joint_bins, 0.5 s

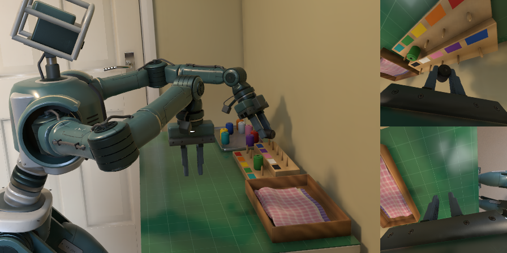R joints 101 63 -85 119 -78 101 -32, 380 -260 133, 0 0 -100, -100 1 0, 24. L joints 97 29 -97 68 102 -57 -10, 654 108 106, 37 -39 -84, 73 68 1, 27. Torso joints 253. Base. Camera 262 -1543 582, 9 96 -25, 99 -11 -6

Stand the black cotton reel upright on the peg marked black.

128 128 128 128 128 128 128 56 131 129 131 132 125 126 114 0 128 128 128 128
